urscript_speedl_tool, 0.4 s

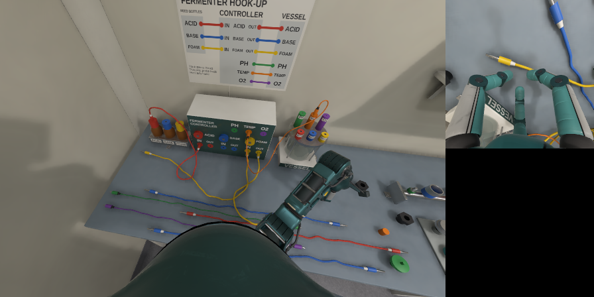R 398 642 284, 4 100 1, -97 4 -26, 30, tips 0 -23 153, 20 12 153, -20 12 153. Base. Camera 695, 0 79 61, 100 0 0

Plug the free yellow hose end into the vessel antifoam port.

speedl(in_tool([0.000, -0.014, -0.017, -0.04, 0.01, 0.67]), a=5)
rq_move(202)
set_thumb([0.000, 0.000, 0.000])
set_index([0.000, 0.000, 0.000])
set_middle([0.000, 0.000, 0.000])
set_base([0.000, 0.000, 0.000])
